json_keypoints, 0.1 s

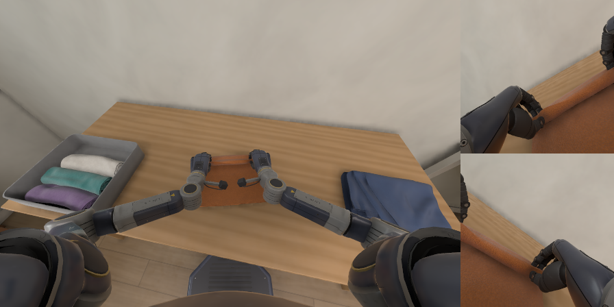R 530 -102 838, 53 12 -84, 84 3 54, 5, tips 17 38 123, 22 58 126, 4 58 126, -13 52 122, -28 52 109. L 514 99 838, 54 -8 -84, -84 -4 -54, 5, tips 17 -40 123, 21 -60 126, 4 -60 126, -13 -55 122, -28 -56 109. Base. Head 0 52. Camera 109 0 1426, 62 0 -79, 0 -100 0
{"right": {"points": [466.4, -117.2, 938.8, 519.5, -102.7, 831.4, 540.6, -102.0, 844.9], "thumb": [16.8, 38.0, 123.5], "index": [21.6, 57.7, 126.0], "middle": [3.8, 58.3, 125.8], "ring": [-12.6, 52.0, 121.6], "little": [-27.7, 52.3, 109.5]}, "left": {"points": [449.9, 108.3, 938.5, 503.8, 98.2, 831.1, 525.0, 99.3, 844.6], "thumb": [17.0, -39.8, 122.5], "index": [21.5, -60.2, 125.9], "middle": [4.4, -59.6, 125.6], "ring": [-12.9, -54.8, 122.1], "little": [-27.9, -56.4, 109.5]}, "base": [0.0, 0.0, 0.000], "head": [-0.002, 0.902]}

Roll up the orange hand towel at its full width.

{"right": {"points": [463.2, -116.9, 937.8, 517.3, -102.7, 831.2, 534.3, -102.1, 841.8], "thumb": [16.8, 52.2, 118.4], "index": [20.6, 46.5, 121.9], "middle": [4.2, 52.7, 122.9], "ring": [-12.1, 51.8, 121.9], "little": [-27.6, 52.3, 109.5]}, "left": {"points": [448.7, 108.2, 937.9, 503.8, 98.2, 831.3, 520.7, 99.1, 841.8], "thumb": [16.6, -50.4, 118.2], "index": [20.8, -50.2, 122.7], "middle": [4.6, -55.3, 123.9], "ring": [-12.9, -54.7, 122.0], "little": [-27.9, -55.5, 109.4]}, "base": [0.1, -0.1, 0.000], "head": [0.000, 0.902]}
